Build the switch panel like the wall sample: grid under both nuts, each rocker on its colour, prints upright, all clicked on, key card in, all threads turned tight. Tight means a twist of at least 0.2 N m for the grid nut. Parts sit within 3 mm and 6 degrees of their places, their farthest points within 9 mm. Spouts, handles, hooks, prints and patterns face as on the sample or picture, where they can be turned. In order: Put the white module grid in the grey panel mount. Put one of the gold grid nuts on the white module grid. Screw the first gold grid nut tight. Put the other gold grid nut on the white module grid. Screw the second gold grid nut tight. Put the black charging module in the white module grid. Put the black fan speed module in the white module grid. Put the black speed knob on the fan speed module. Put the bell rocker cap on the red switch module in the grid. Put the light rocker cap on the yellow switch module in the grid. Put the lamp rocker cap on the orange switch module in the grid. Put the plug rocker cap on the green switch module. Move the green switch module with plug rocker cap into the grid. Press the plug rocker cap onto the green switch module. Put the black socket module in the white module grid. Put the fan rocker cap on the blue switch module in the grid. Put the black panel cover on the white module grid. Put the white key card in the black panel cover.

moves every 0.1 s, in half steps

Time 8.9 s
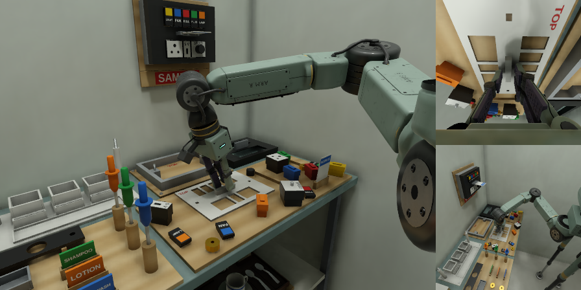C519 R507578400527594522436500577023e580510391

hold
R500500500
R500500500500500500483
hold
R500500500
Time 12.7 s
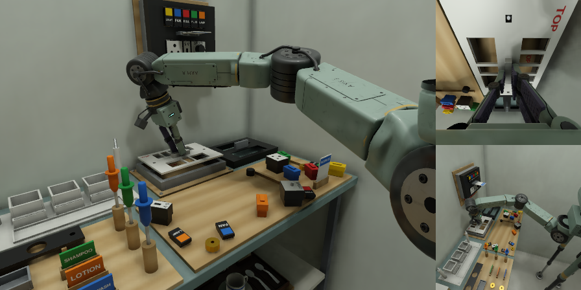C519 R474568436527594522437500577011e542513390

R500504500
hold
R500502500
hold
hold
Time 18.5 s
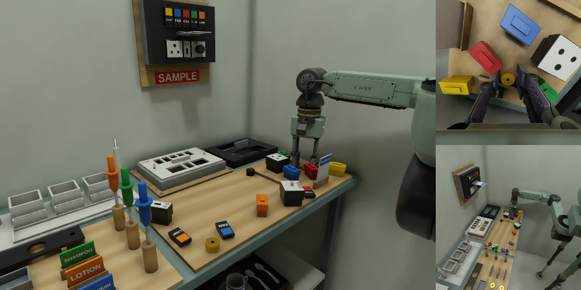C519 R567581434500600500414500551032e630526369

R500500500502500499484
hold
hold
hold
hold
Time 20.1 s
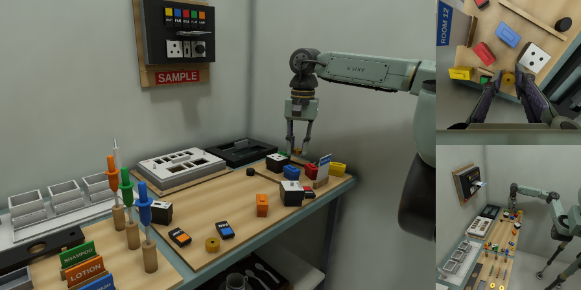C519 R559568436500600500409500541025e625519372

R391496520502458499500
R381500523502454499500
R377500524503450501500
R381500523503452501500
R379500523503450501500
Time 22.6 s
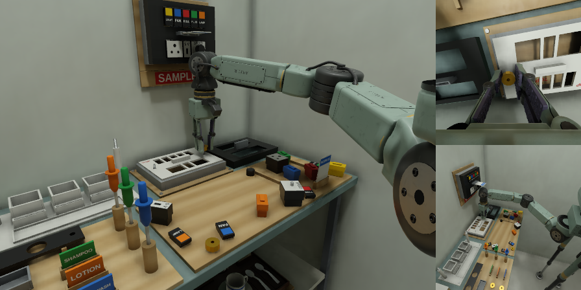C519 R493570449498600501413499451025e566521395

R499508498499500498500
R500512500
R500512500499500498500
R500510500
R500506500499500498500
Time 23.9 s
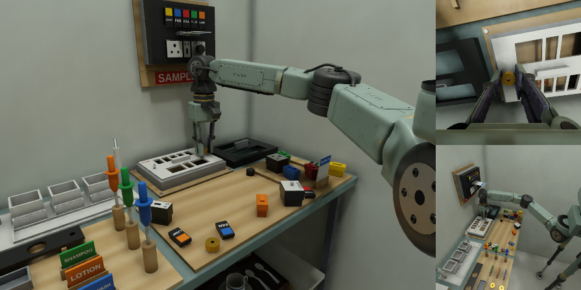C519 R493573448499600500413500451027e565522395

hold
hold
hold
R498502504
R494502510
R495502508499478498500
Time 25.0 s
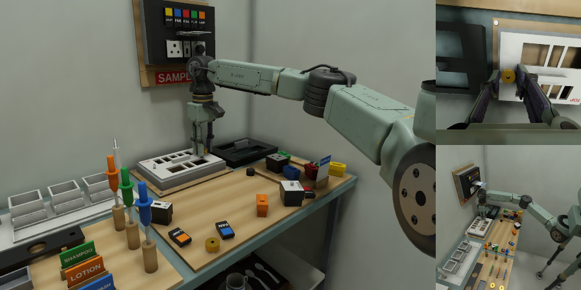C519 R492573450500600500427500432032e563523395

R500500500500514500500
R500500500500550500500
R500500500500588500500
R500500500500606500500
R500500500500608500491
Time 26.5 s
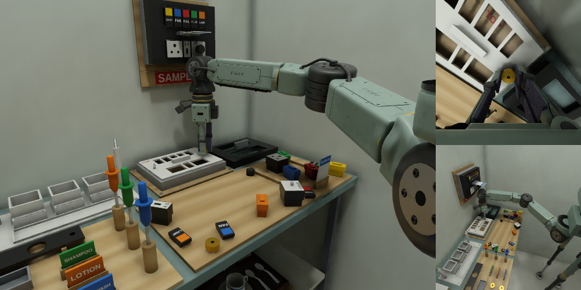C519 R492573450500600500524500597024e563519395

R500500500500610500500
R500500500500608500500
R500500500500610500500
R500500500500610500500
R500500500500608500500
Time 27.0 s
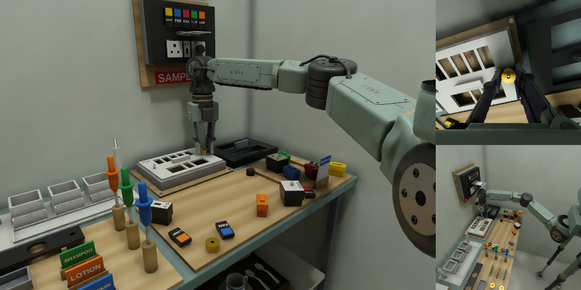C519 R492573450500600500595500530024e563517394

R500500500500608500500
R500500500500608500500
R500500500500608500500
R500500500500608500500
R500500500500608500500
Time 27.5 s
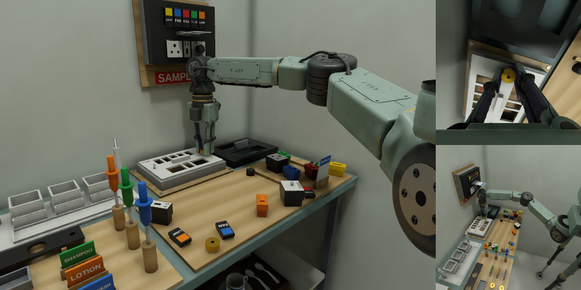C519 R492573450500600500577500436024e562515394

R500500500500610500500
R500500500500610500500e502498499
R500500500500608500500
R500500500500600500510
R499500498500560500507
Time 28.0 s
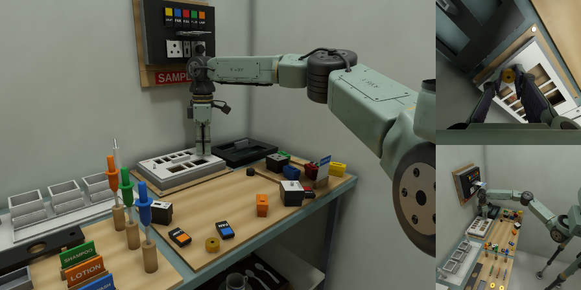C519 R492573450500600500489500401026e562513393

R500500500500510500500
R500500500500454500500
R500500500500412500500
R500500500500394500500
R500502500500390500500
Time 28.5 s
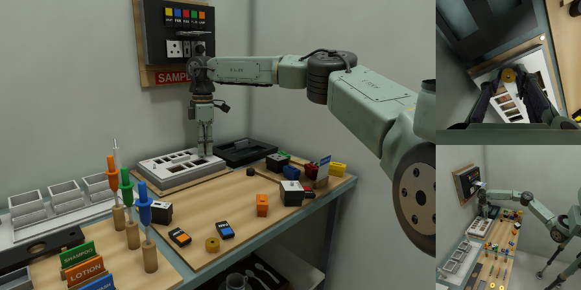C519 R492573450500600500534500406032e562514394

R500502500500392500500
R500500500500392500500
R500498500500390500500
R500500500500390500500
R500502500500390500500
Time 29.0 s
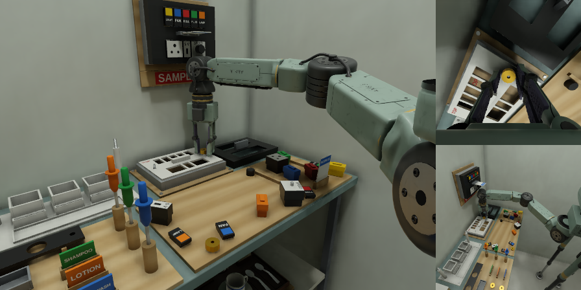C519 R492573450500600500598500479032e563517394

R500500500500392500500
R500500500500390500500
R500500500500390500500
R500500500500392500500
R500500500500390500500
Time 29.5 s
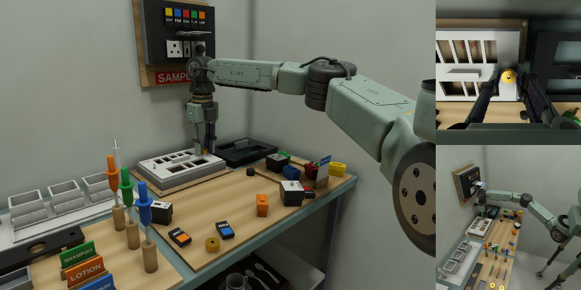C519 R492573450500600500571500570032e563519395

R500500500500390500500
R500500500500392500500
R500500500500392500500
R500500500500390500500
R500500500500392500500
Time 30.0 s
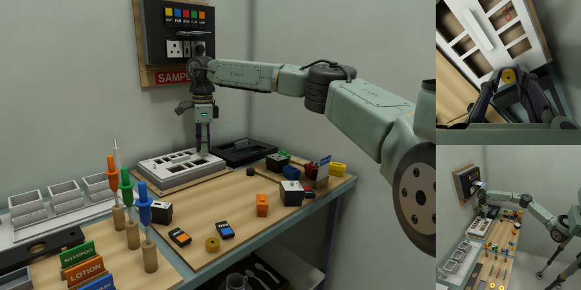C519 R492573450500600500476500597032e563520395

R500500500500394500500
R500500500500392500500
R500502500500390500500
R500502500500390500500
R500500500500392500500
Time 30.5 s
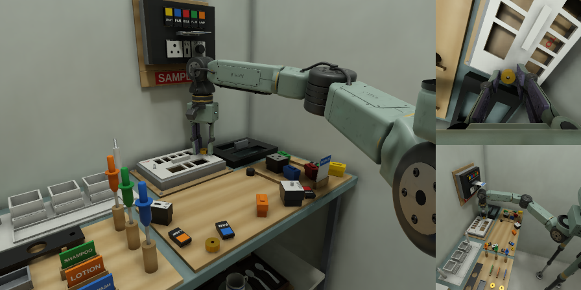C519 R492573450500600500405500532032e563522395

R500500500500392500500
R500500500500392500500
R500500500500392500500
R500500500500398500500
R500500500500436500500
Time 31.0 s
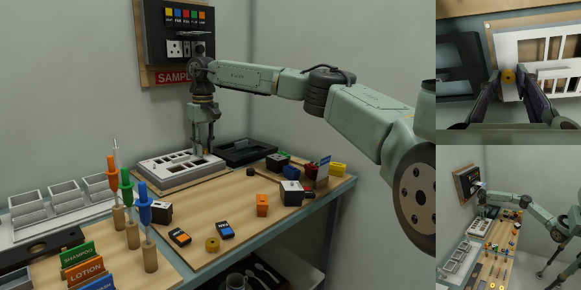C519 R492573450500600500421500438032e563523395

R500500500500476500500
hold
hold
R500500500500504500487
R500500500500516500500
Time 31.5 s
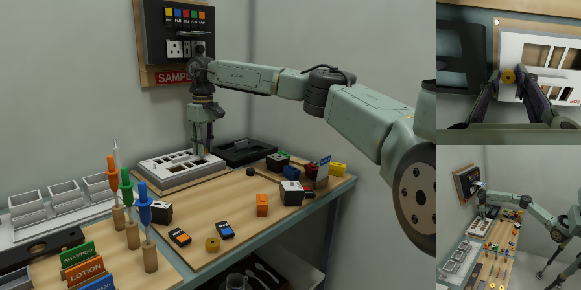C519 R492573450500600500428500431031e563523395

R500500500500552500500
R500500500500588500500
R500500500500606500500
R500500500500606500500
R500500500500608500492
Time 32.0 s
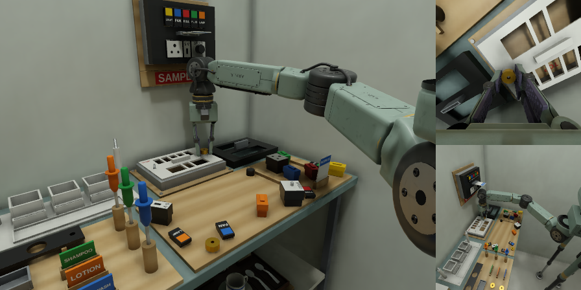C519 R492574450500600500400500499025e563522395

R500500500500610500500
R500500500500612500500
R500498500500610500500
R500498500500608500500
R500498500500608500500
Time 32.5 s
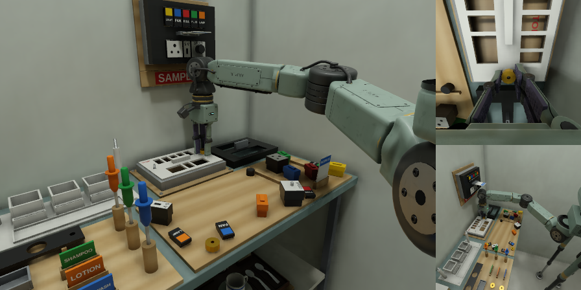C519 R492574450500600500446500584024e563520395

R500498500500610500500
R500498500500610500500
R500498500500610500500e498502501
R500498500500608500500
R500498500500608500500
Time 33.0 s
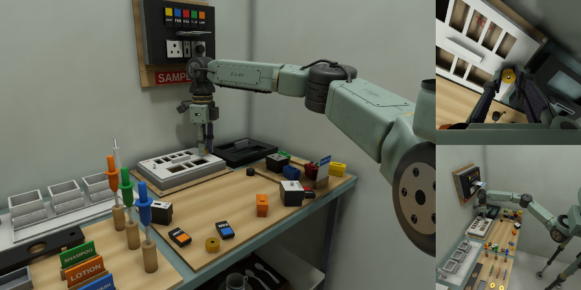C519 R492574450500600500542500591024e563520395

R500498500500612500500
R500498500500610500500
R500498500500608500500
R500498500500610500500
R500498500500608500500
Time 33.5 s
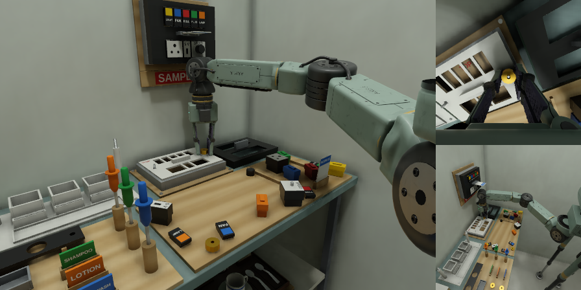C519 R492574450500600500600500510024e563518395

R500498500500606500500
R500498500500608500500
R500498500500610500500
R502498499500610500500
R502498499500608500500
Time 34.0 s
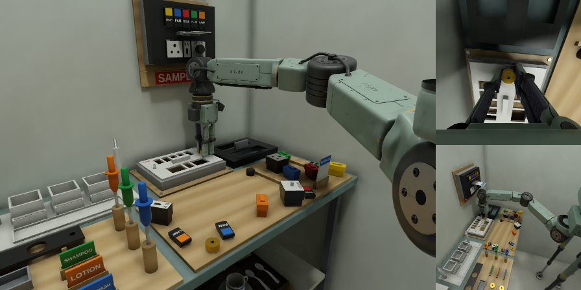C519 R492574450500600500562500422024e563516394

R500498500500610500500
R500498500500610500500
R500498500500600500510
R499498498500562500507
R500498500500510500500
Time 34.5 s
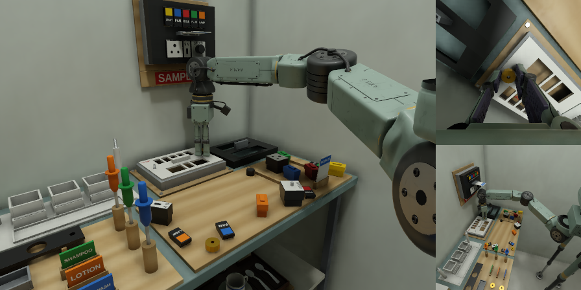C519 R492573450500600500480500402031e562513394

R502500499500454500500
R502502499500412500500
R500502500500394500500
R500500500500390500500
R500500500500390500500
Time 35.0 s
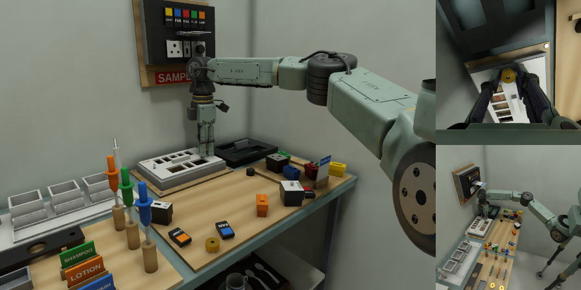C519 R492573450500600500551500414031e563515394

R500500500500392500500
R500500500500390500500
R500500500500392500500
R500500500500394500500
R500500500500392500500
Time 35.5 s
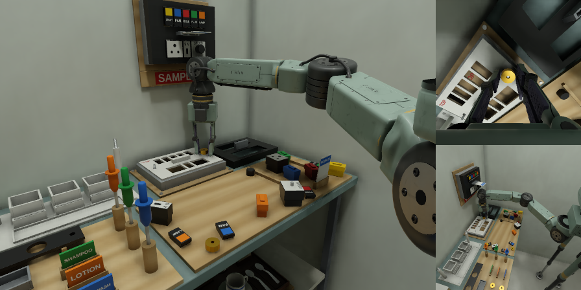C519 R492573450500600500600500497031e563517394

R500500500500390500500
R500500500500390500500
R500500500500392500500
R500500500500392500500
R500500500500390500500
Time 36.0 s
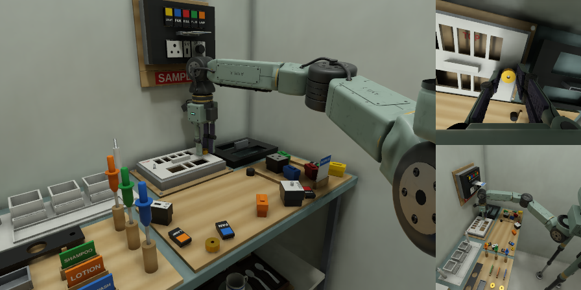C519 R492573450500600500556500583031e563519395

R500500500500390500500
R500500500500390500500
R500500500500392500500
R500500500500390500500
R500500500500392500500
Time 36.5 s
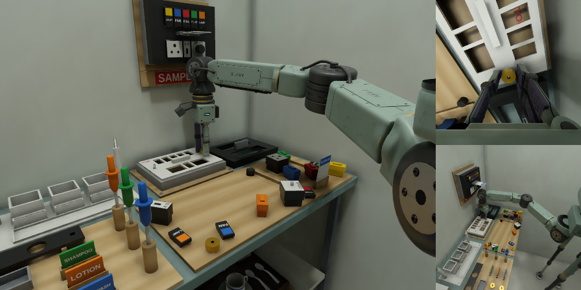C519 R492573450500600500458500591031e563521395

R500500500500392500500
R500500500500394500500
R500500500500392500500
R500500500500390500500
R500500500500392500500
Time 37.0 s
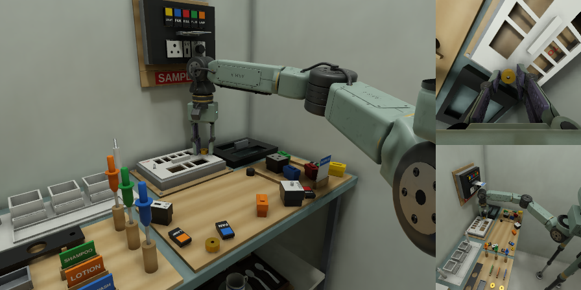C519 R492573450500600500401500513031e563522395

R501500502500390500500
R500500500500392500500
R500500500500398500500
R498500501502436499500
hold
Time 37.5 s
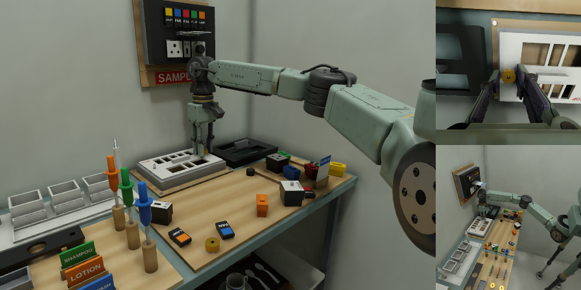C519 R492573450500600500427500432031e563523395

R499500498500496500500
hold
hold
R500500500500506500487
R500500500500516500500
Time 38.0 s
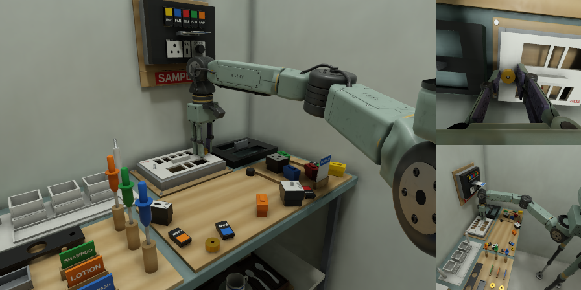C519 R492573450500600500427500431030e563523395

R500500500500550500500
R500500500500586500500
R500500500500604500500
R500500500500610500491
R500500500500608500500
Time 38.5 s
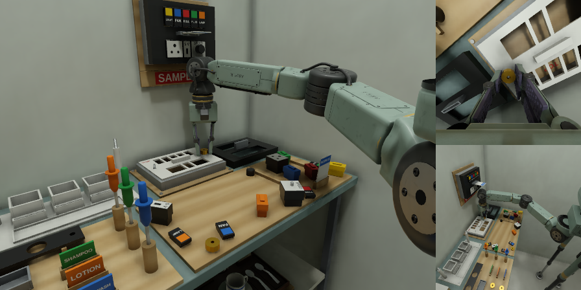C519 R492573450500600500400500500025e563522395

R500500500500608500500
R500500500500608500500
R500500500500608500500
R500500500500610500500
R500500500500610500500
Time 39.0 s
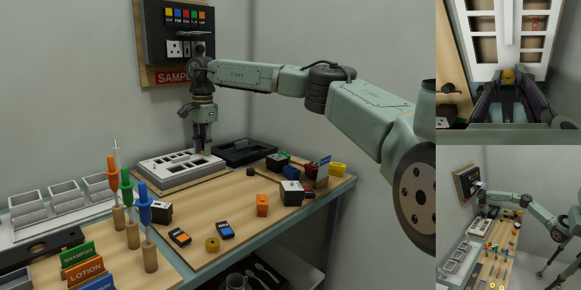C519 R492573450500600500447500585024e563520395

R500500500500608500500
R500500500500610500500e502502499
R500500500500610500500
R500500500500610500500
R500500500500608500500
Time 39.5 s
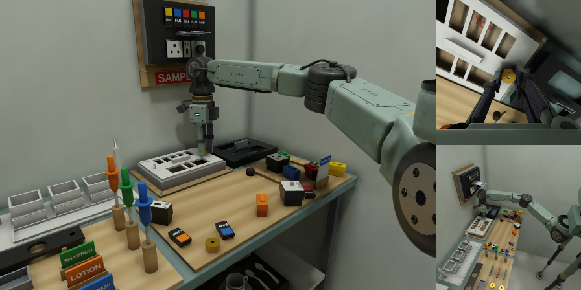C519 R492573450500600500544500590024e563520395

R500500500500608500500
R500500500500608500500
R500500500500608500500
R500500500500608500500
R500500500500608500500
